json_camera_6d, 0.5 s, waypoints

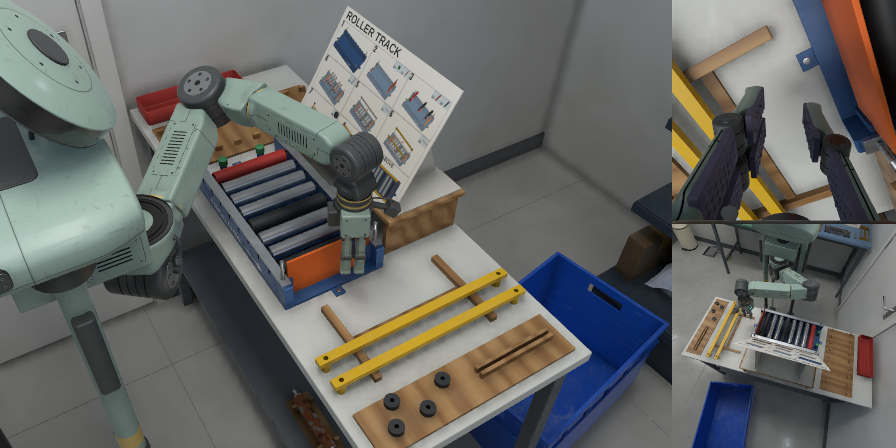R 29 66 1310, -2 73 68, -8 -68 73, 30. Base. Camera 1076, 1 -73 -68
{"arm": {"position": [0.029, 0.066, 1.310], "rotation": [-0.997, 0.040, -0.072, -0.080, -0.683, 0.726], "gripper": 0.030}, "base": [0.000, 0.000, 0.000]}

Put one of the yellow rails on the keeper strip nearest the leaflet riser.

{"arm": {"position": [0.147, 0.123, 1.295], "rotation": [-0.879, 0.318, -0.356, -0.477, -0.605, 0.638], "gripper": 0.030}, "base": [0.000, 0.000, 0.000]}
